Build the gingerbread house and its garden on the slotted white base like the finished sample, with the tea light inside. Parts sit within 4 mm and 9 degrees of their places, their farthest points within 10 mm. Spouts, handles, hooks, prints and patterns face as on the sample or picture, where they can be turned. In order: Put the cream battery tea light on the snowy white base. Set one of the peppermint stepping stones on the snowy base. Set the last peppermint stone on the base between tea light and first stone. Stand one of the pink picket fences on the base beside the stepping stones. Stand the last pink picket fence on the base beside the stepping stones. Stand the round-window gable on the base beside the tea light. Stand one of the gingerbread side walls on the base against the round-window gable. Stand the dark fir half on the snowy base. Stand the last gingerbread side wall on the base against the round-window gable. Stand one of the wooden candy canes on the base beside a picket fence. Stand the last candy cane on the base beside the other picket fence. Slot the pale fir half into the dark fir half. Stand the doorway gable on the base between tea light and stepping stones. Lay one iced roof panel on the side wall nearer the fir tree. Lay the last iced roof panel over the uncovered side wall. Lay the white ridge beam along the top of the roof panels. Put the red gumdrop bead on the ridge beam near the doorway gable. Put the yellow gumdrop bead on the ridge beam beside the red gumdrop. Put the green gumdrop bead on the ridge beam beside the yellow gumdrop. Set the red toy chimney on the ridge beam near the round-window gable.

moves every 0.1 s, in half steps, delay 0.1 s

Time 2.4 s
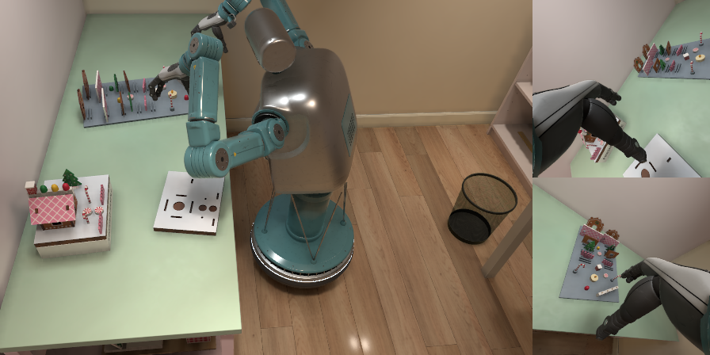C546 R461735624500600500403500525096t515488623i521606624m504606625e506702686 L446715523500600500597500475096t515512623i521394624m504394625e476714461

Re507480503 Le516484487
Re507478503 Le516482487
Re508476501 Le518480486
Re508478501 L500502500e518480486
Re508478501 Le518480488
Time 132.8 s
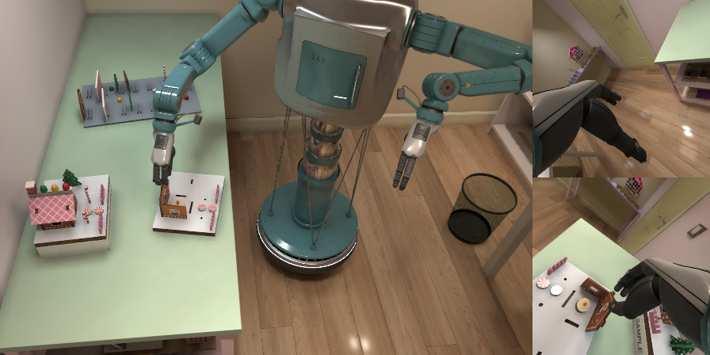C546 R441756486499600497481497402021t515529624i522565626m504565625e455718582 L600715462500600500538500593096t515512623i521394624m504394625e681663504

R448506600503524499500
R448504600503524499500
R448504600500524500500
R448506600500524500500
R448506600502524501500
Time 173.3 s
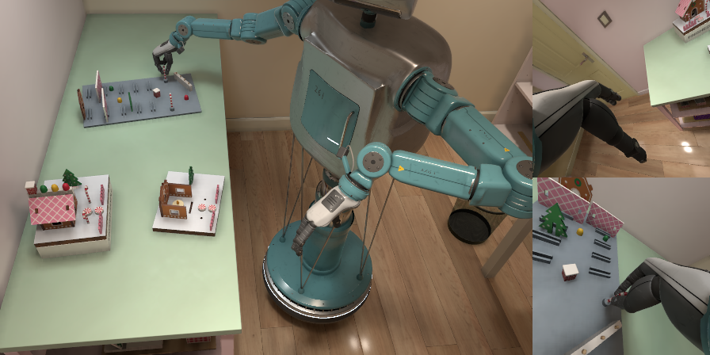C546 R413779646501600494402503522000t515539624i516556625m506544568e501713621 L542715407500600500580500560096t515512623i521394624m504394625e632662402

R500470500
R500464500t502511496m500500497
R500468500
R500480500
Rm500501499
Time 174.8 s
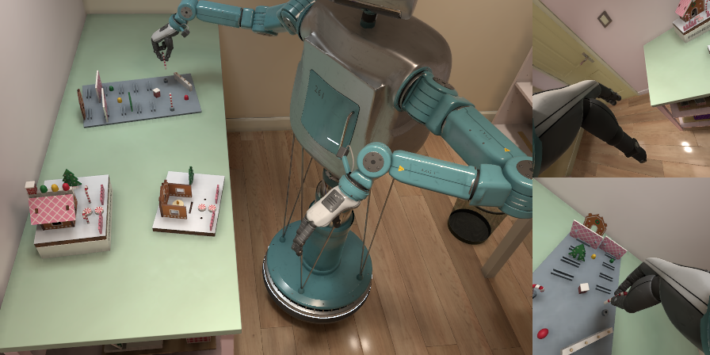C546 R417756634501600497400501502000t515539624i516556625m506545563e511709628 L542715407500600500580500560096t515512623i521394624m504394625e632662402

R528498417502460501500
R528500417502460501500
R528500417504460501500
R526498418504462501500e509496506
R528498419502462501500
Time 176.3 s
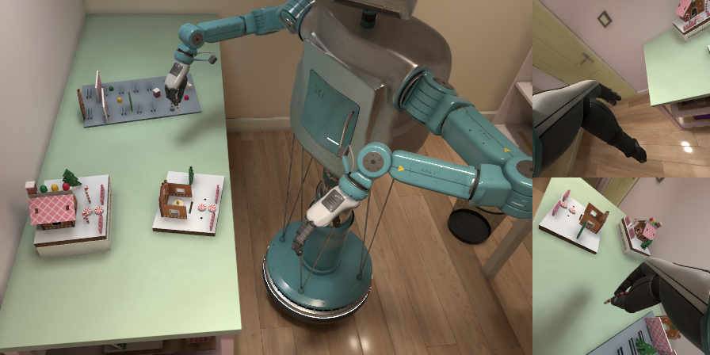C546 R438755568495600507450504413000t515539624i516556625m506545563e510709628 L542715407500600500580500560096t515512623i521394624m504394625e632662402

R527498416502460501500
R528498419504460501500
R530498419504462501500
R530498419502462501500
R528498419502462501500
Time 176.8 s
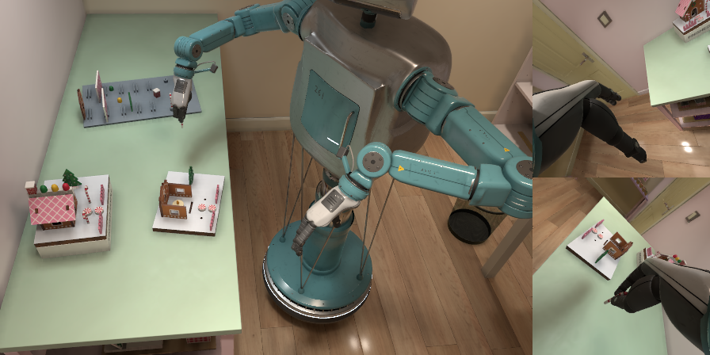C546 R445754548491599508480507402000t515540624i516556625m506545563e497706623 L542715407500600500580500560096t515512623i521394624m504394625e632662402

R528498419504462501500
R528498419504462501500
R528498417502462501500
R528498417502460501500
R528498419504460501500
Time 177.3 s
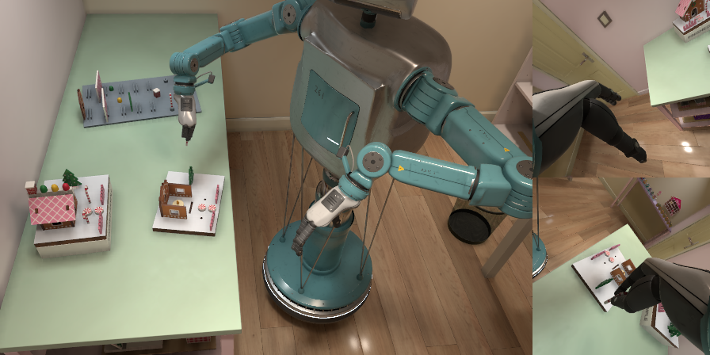C546 R453754524486599508519510402000t515540624i516556625m506545563e486712608 L542715407500600500580500560096t515512623i521394624m504394625e632662402

R528498419504462501500
R528498419503462503500
R530498419503462503500
R530498419504462501500
R528498419504462501500
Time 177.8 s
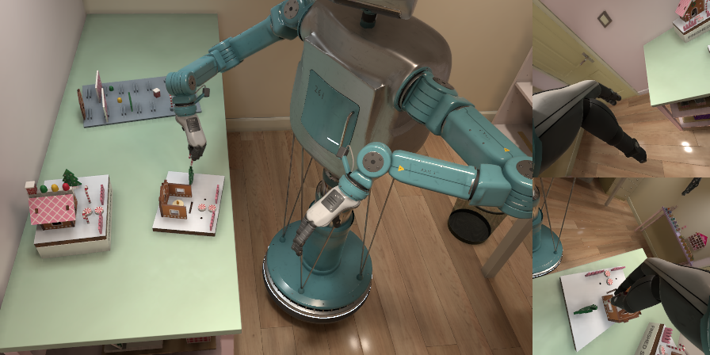C546 R460754502482598506552514416000t515540624i516556625m506545563e478717585 L542715407500600500580500560096t515512623i521394624m504394625e632662402

R528498419504462501500
R530500419504462501500
R529506421504464501500
R525518426504466501500
R520540439502470501500
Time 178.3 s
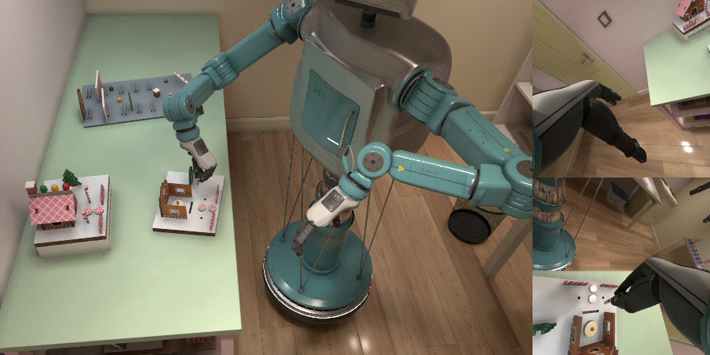C546 R467754481479598503577518439000t515540624i516556625m506545563e476716560 L542715407500600500580500560096t515512623i521394624m504394625e632662402

R516560455500478500500
R510570476499488502500
R504568491
R501556498
R501540498500500500500
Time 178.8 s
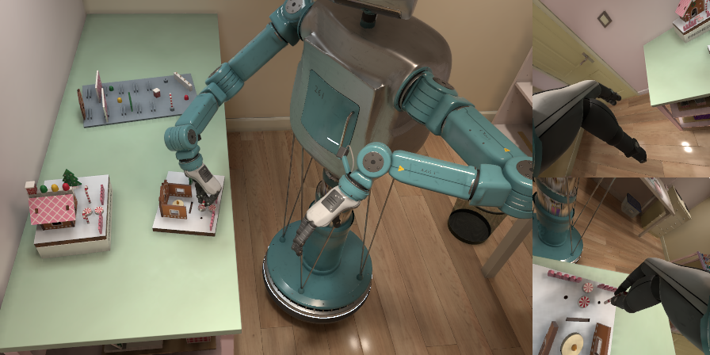C546 R469770472478598501585519450000t515540624i516556625m506545563e480717547 L542715407500600500580500560096t515512623i521394624m504394625e632662402

R500522500
hold
hold
hold
R499504497502500501500
R497508497504502500500
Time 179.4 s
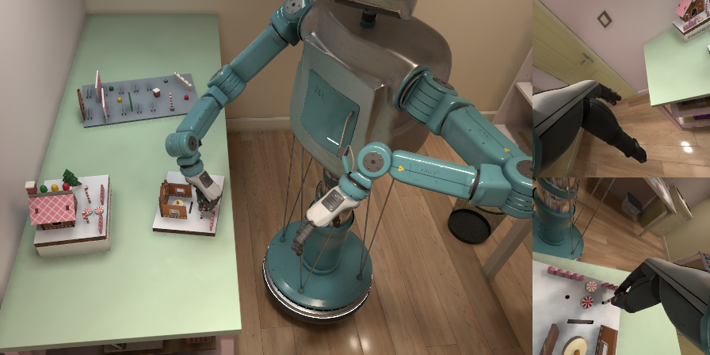C546 R470774472478598501585519451000t515540624i516556625m506545563e481718547 L542715407500600500580500560096t515512623i521394624m504394625e632662402

R499510497
R501510498
R500508500
R500506500
hold
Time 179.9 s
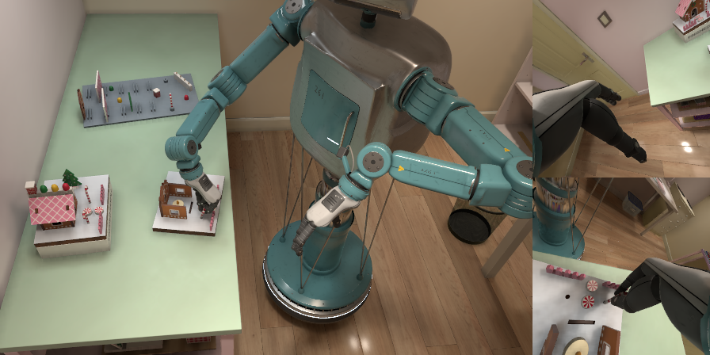C546 R469777472479598503584520450000t515540624i516556625m506545563e482718545 L542715407500600500580500560096t515512623i521394624m504394625e632662402

R503502499
R502500501499500497500
R500500500499500491500
R491500501500500483500
R485500500501498477500
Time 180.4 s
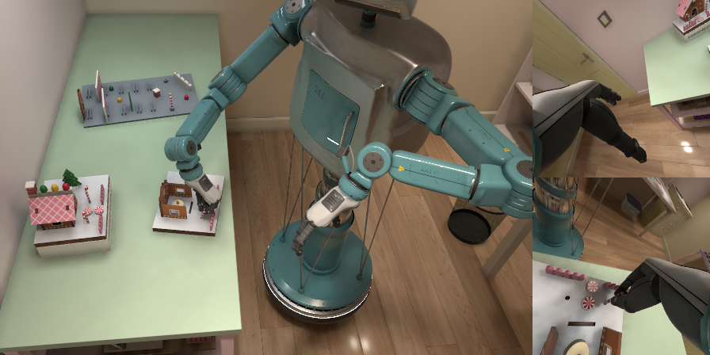C546 R470777472481598503585517450000t515540624i516556625m506545563e482718545 L542715407500600500580500560096t515512623i521394624m504394625e632662402

R483502500500498472500
R483502500498500473500
R491502501498500484500
hold
hold
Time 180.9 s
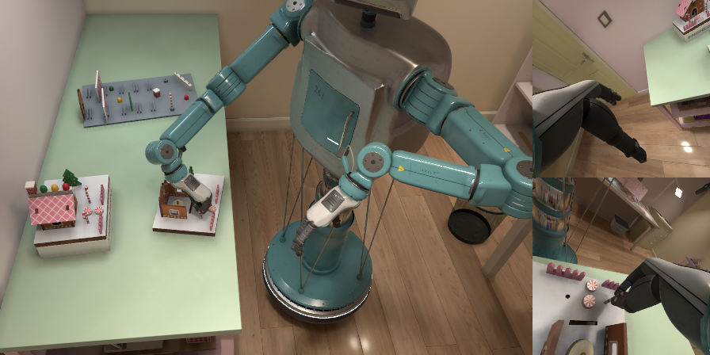C546 R467777472502600501587499451000t515540624i516556625m506545563e482712535 L542715407500600500580500560096t515512623i521394624m504394625e632662402

R500500500
hold
R499502502
R499506502499496497500
R499508502499494497500
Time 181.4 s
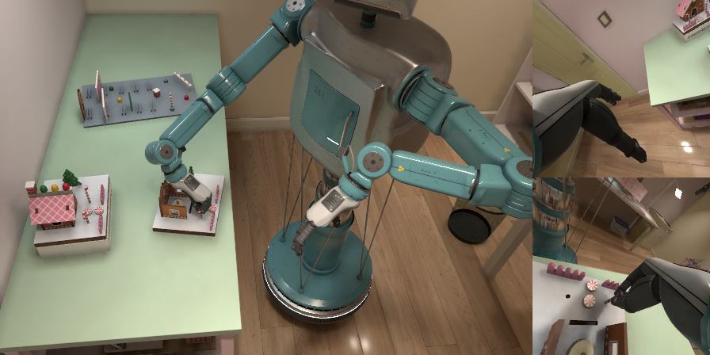C546 R467777472502600501587499451000t515540624i516556625m506545563e482712535 L542715407500600500580500560096t515512623i521394624m504394625e632662402

R500508500
R498508499
hold
hold
hold
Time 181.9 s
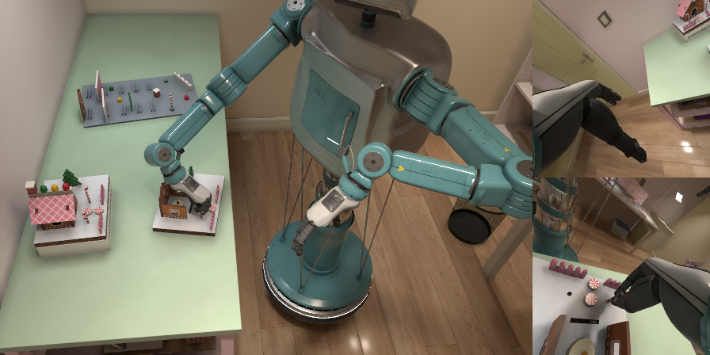C546 R467779472503600501588497453000t515540624i516556625m506545563e482710532 L542715407500600500580500560096t515512623i521394624m504394625e632662402

Rt501505498i501494498
R500500500t499500500i500499500
R500498500t500499500i500501500
Rt500499500i500502500
Rt501498500i500502500
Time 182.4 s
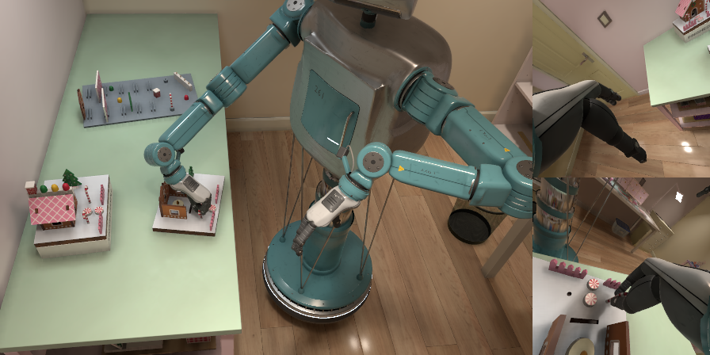C546 R467779472503600501588498453000t515538624i516557626m506545563e482710532 L542715407500600500580500560096t515512623i521394624m504394625e632662402

Rt500498500i499503500
Rt500492500i499507500m500498503
Rm500498505
Rm500499507
hold
Rt500499500
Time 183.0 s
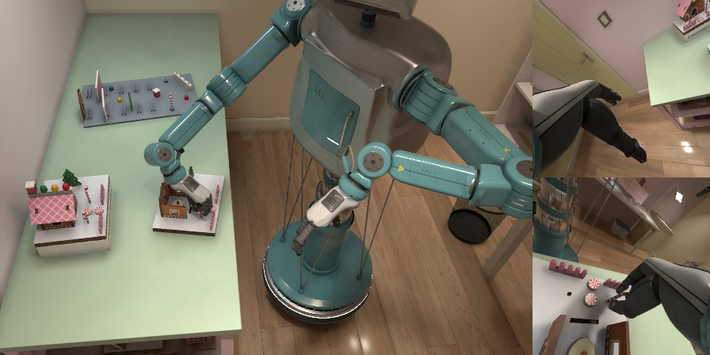C546 R467779472503600501588498453008t515530624i516564626m506543567e482710533 L542715407500600500580500560096t515512623i521394624m504394625e632662402

Rm500500502
Rm500500502
Rm500500502
Rm500500502
Rm500500502
Rm500501502
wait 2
R500484500
R499466502
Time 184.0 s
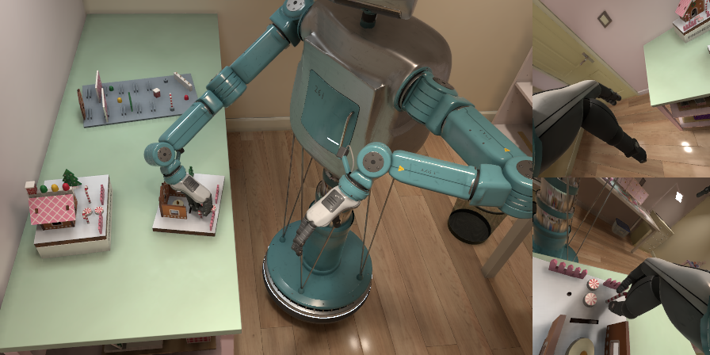C546 R467779472503600501588498453010t515529624i515565626m507544574e482710533 L542715407500600500580500560096t515512623i521394624m504394625e632662402

R496450509500504500500
R493440523500510500500
R485448548500520500500
R477462570499528497500
R471480585499534497500
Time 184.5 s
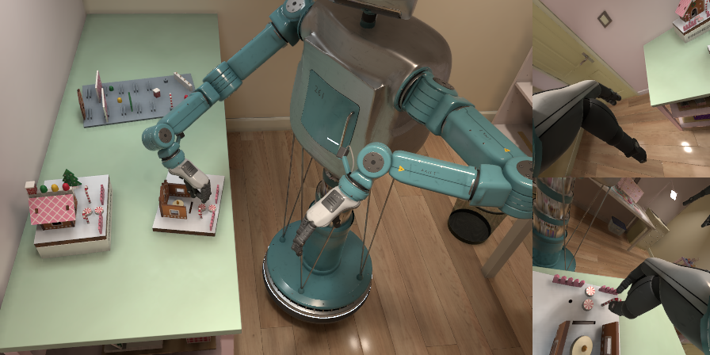C546 R465766477502600501585498447010t515529624i515565626m507544575e478714546 L542715407500600500580500560096t515512623i521394624m504394625e632662402

R470492592501536498500
R470498593501538498500
R470500593500538500500
R470500593500538500500
R470500593501538498500
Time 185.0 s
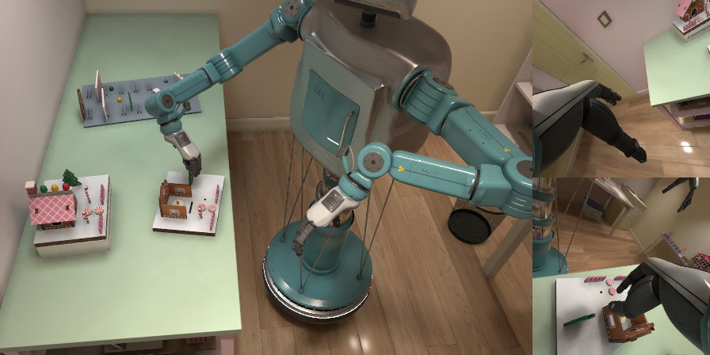C546 R457763501503600499562497422010t515529624i515565626m507544575e478720575 L542715407500600500580500560096t515512623i521394624m504394625e632662402

R469500595501536498500
R469500595500536500500
R470500593500538500500
R470500593501538498500
R468500593501538498500
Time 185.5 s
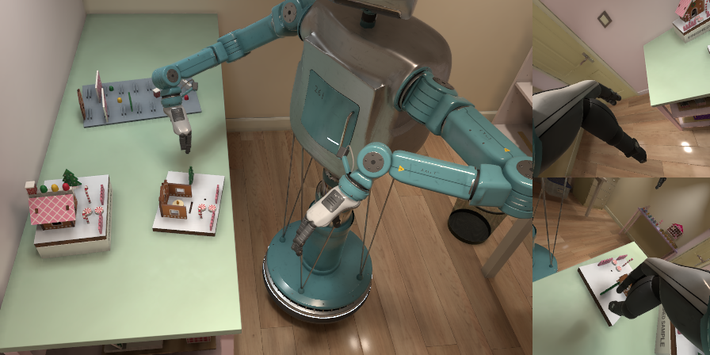C546 R449763526503600498532497405010t515529624i515565626m507544575e485716601 L542715407500600500580500560096t515512623i521394624m504394625e632662402

R468500593500538500500
R470500593500538500500
R470500593500538500500
R470500593500538500500
R469500595500538500500
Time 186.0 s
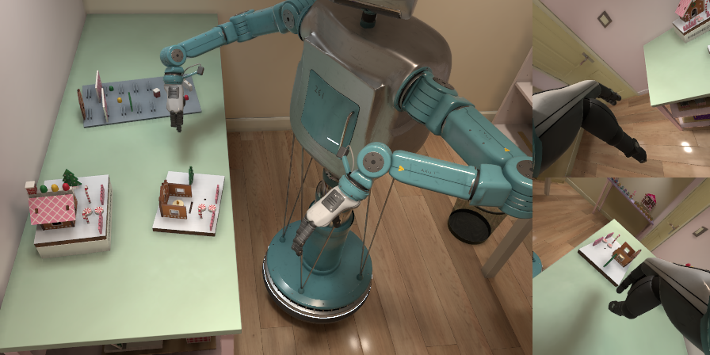C546 R441763551503600496497496400010t515529624i515565626m507544575e494708619 L542715407500600500580500560096t515512623i521394624m504394625e632662402

R469500595501538498500
R470500593503536499500
R470500593502536501500
R470500593500538500500
R470500593501538498500
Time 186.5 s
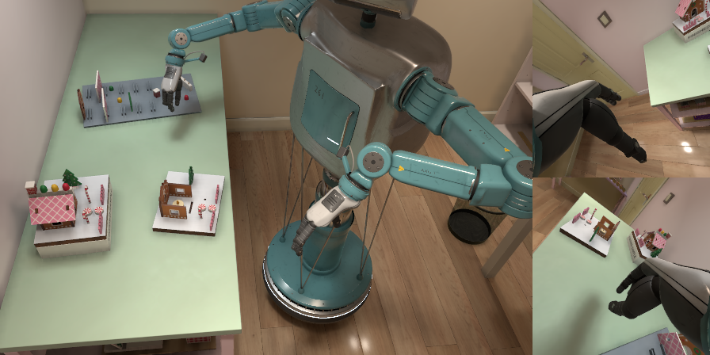C546 R433763576502600495463496407010t515529624i515565626m507544575e503704628 L542715407500600500580500560096t515512623i521394624m504394625e632662402

R470502592503538499500
R473508584502534501500
R476514572502530501500
R484520547500520500500
R491524522500510500500
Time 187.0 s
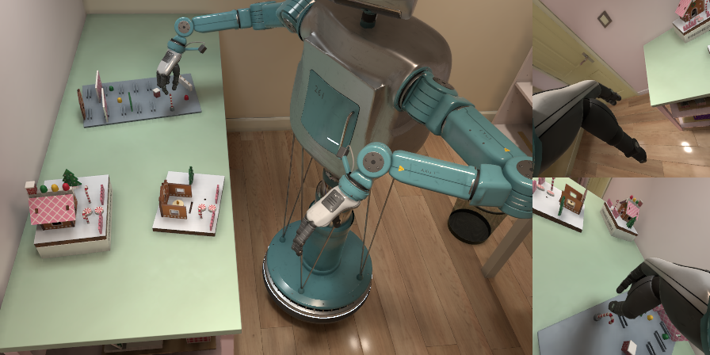C546 R426764599501600495435497424010t515529624i515565626m507544575e508705630 L542715407500600500580500560096t515512623i521394624m504394625e632662402

R497518507
hold
hold
hold
R500512500498500499500t500498500i500501500
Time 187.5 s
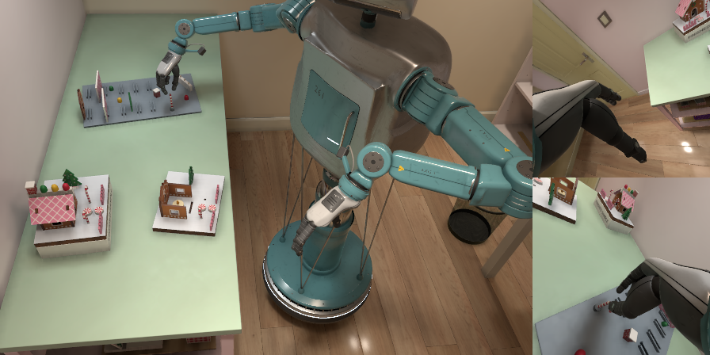C546 R425768602501600495432497427010t515529624i515565626m507544575e508707629 L542715407500600500580500560096t515512623i521394624m504394625e632662402

R499524502497500497500e491504494
R499538502t500499500
R500546500
R501540498
R500528500
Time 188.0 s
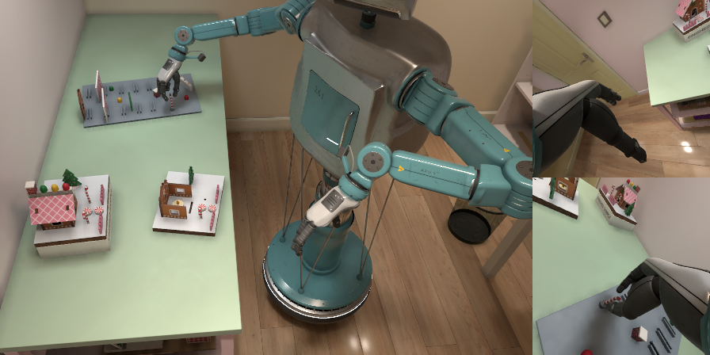C546 R425776602503600493432497427012t515528624i516566626m507544575e506709627 L542715407500600500580500560096t515512623i521394624m504394625e632663402

R500516500
hold
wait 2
Rt500505500i500494500
hold
Rt500505500i500494500
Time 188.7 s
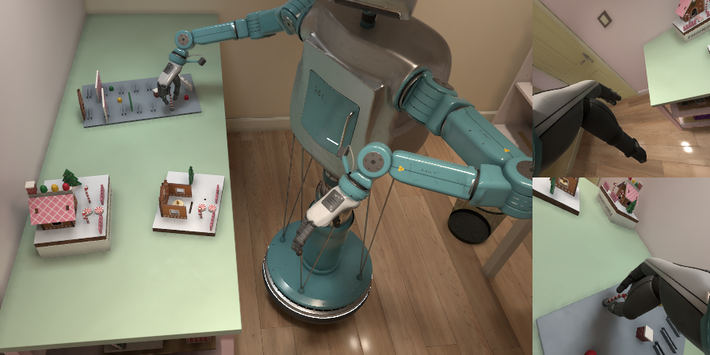C546 R425779602502600493432497427011t515529624i515565626m507544575e506711625 L542715407500600500580500560096t515512623i521394624m504394625e632663402

Rt500504500i501494500
Rt500504500i501494500
Rt500504500i501494500
Rt500504500i501494499
Ri500498499
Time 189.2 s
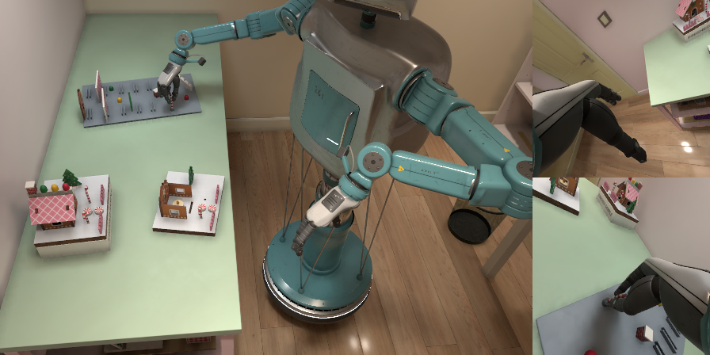C546 R425779602502600493432497427000t515535624i516556626m507544575e506711625 L542715407500600500580500560096t515512623i521394624m504394625e632663402

Rt500504499i500494498m500500499
Rt500508497i501490497m500500497
Rt501512495i502487495
Rt501511496m500500497
Rt501512496i502487495m500500497
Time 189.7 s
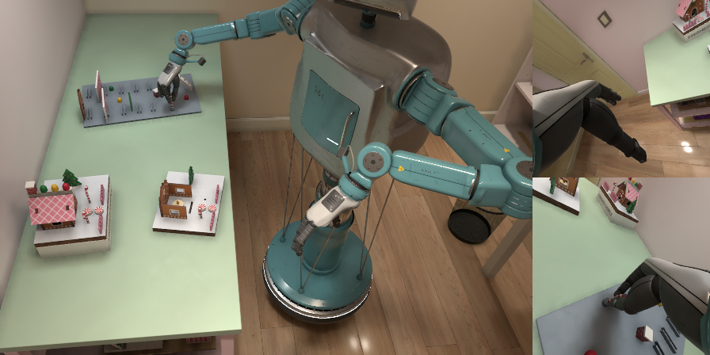C546 R425779602502600493432497427000t515537624i516554626m507544573e506711625 L542715407500600500580500560096t515512623i521394624m504394625e632663402

Rm500500497
Rm500500497
hold
Rm500500497
R502498501
R502484501m500500497
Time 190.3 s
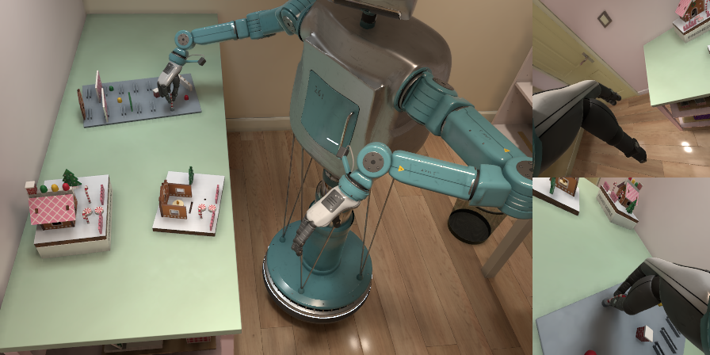C546 R425779602502600493432497427000t515537624i516553626m507544567e506711625 L542715407500600500580500560096t515512623i521394624m504394625e632663402

R499470502
R499466502m500501497
R500468500
R501480498
hold
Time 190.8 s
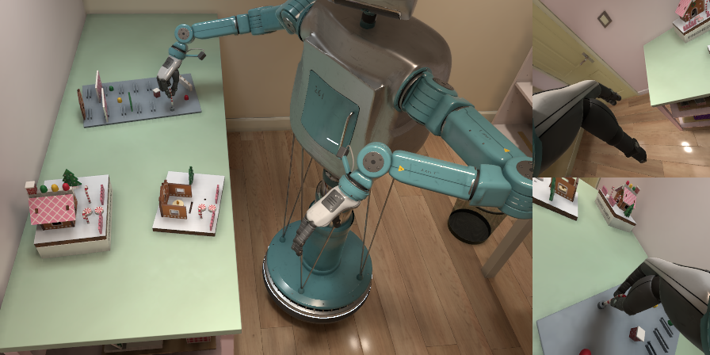C546 R425772603502600494432497427000t515537624i516553626m507545563e507708628 L542715407500600500580500560096t515512623i521394624m504394625e632663402

hold
hold
R505498487
R511494468500502500500
R519490447501504498500
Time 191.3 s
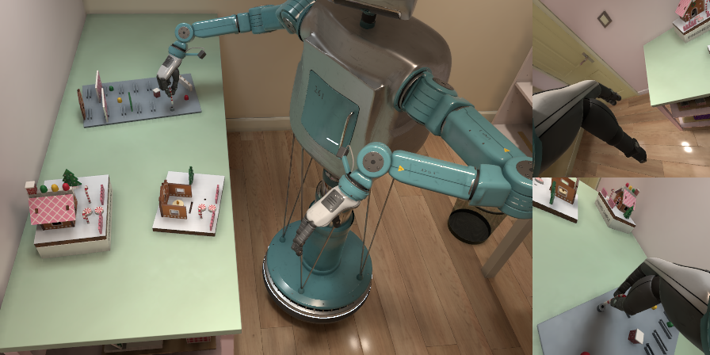C546 R426771601502600494432497427000t515537624i516553626m507545563e508708628 L542715407500600500580500560096t515512623i521394624m504394625e632663402

R526488429501504496500
R532486414502506494500e505484510
R535484404502506494500e499484508
R537484401500506496500
R537484401500508496500
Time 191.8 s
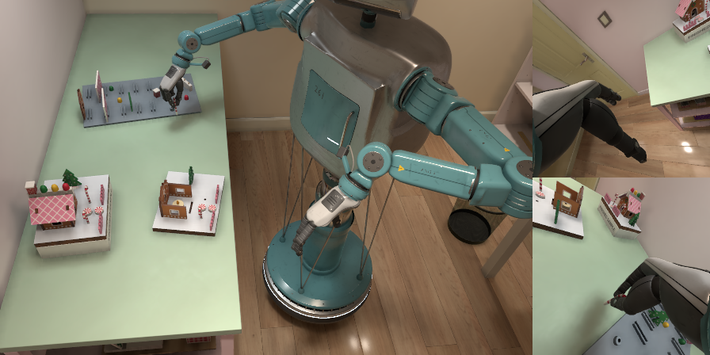C546 R434767579506600496428501430000t515537624i516553626m507545563e509705631 L542715407500600500580500560096t515512623i521394624m504394625e632662402

R535482400502508494500
R535482400502506494500
R535482400500506494500
R535482400500508494500
R534484402501508496500
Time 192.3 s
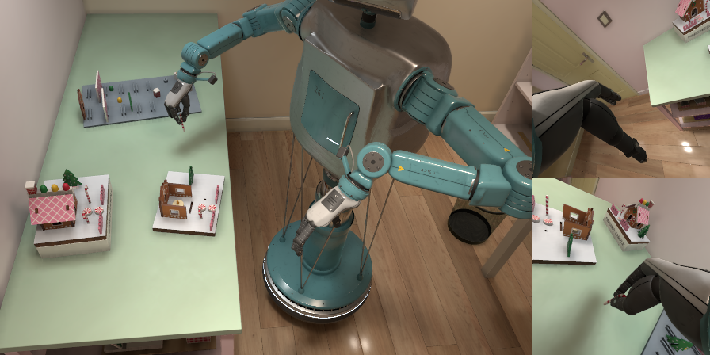C546 R443763553510599497424506435000t515537624i516553626m507545563e504708626 L542715407500600500580500560096t515512623i521394624m504394625e632662402

R534484402501508496500
R537482401500506494500t502513496i502488496
R537482401500506494500
R537484401502506494500
R535484400502506494500
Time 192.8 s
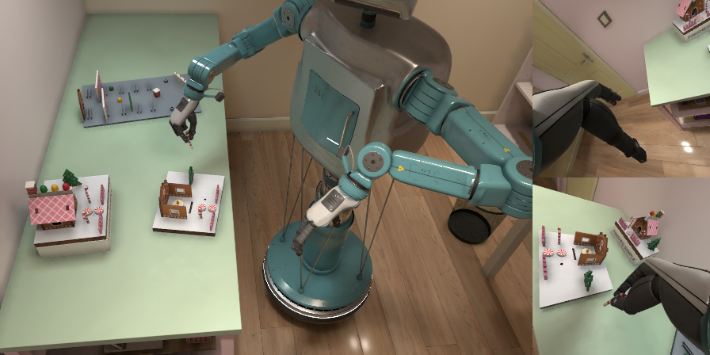C546 R452758526514599498421510440000t515538624i516554626m507545563e496720610 L542715407500600500580500560096t515512623i521394624m504394625e632662402

R535484400501506496500
R536488402501506496500
R534498408502506494500
R531512416502506494500
R525532430
